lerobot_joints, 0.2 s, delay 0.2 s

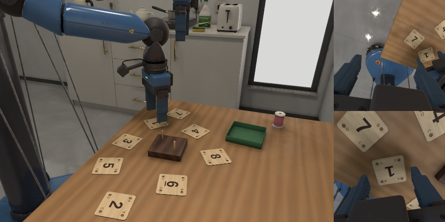R joints -19 11 68 0 -80 -14, 469 -77 819, 0 0 -100, 56 -83 -1, 73. L joints -16 19 93 0 -112 16, 522 91 1012, 0 0 -100, 0 -100 0, 94. Torso joints 820. Camera 617 -744 1151, -15 89 -44, 99 17 0
{"right_j1.pos": -19.4, "right_j2.pos": 11.3, "right_j3.pos": 68.3, "right_j4.pos": 0.3, "right_j5.pos": -79.7, "right_j6.pos": -14.4, "right_grip.pos": 78, "left_j1.pos": -15.7, "left_j2.pos": 18.5, "left_j3.pos": 93.3, "left_j4.pos": 0.0, "left_j5.pos": -111.8, "left_j6.pos": 15.8, "left_grip.pos": 100, "t1.pos": 819.6}

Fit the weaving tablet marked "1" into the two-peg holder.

{"right_j1.pos": -19.3, "right_j2.pos": 12.1, "right_j3.pos": 65.3, "right_j4.pos": 0.3, "right_j5.pos": -77.4, "right_j6.pos": -14.8, "right_grip.pos": 78, "left_j1.pos": -15.7, "left_j2.pos": 18.6, "left_j3.pos": 93.3, "left_j4.pos": 0.0, "left_j5.pos": -111.8, "left_j6.pos": 15.8, "left_grip.pos": 100, "t1.pos": 819.6}
